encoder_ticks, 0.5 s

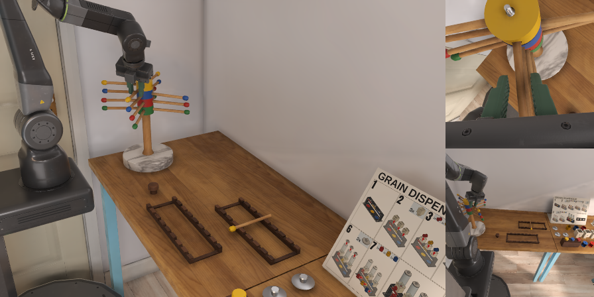R joints -3 4 105 26 63 -52, 392 49 306, 16 40 -90, 72 -67 -17, 26. Torso joints 484. Camera -113 -1326 800, 48 76 -44, 85 -52 2
2009,2089,3241,2347,2762,1457,26,484

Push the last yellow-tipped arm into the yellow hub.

2105,2072,3201,2342,2838,1411,26,484
